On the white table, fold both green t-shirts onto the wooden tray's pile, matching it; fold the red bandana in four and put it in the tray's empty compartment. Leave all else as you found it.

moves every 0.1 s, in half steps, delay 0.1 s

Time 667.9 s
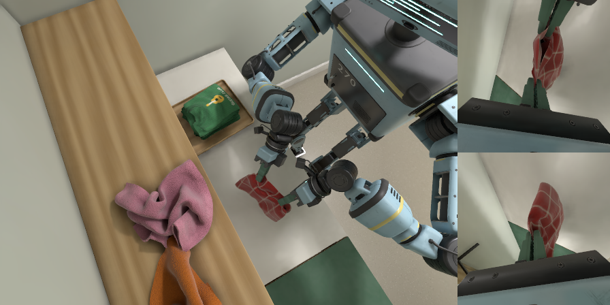C570 R530707301470575441561562548003e532697402 L546705281439576479562563548004e639664244

hold
hold
B501498500
B505494498
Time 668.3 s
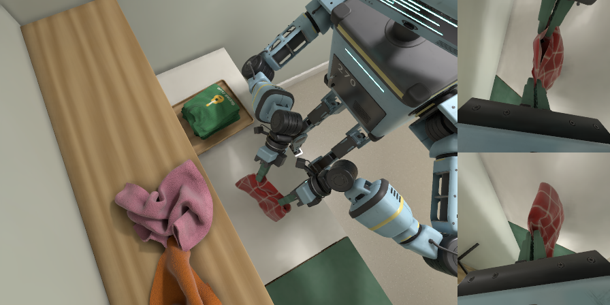C570 R530707301470575441561562548003e532697402 L546705281439576479561563548004e639664244

B510487496
B515479494
B519473492
B522469491
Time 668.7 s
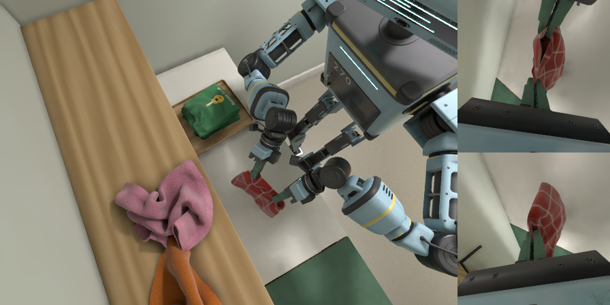C570 R524707304469575442562562548003e527697406 L540705284438576480562563547004e632664246

B524467490
B524466490
B524466490
B522468491
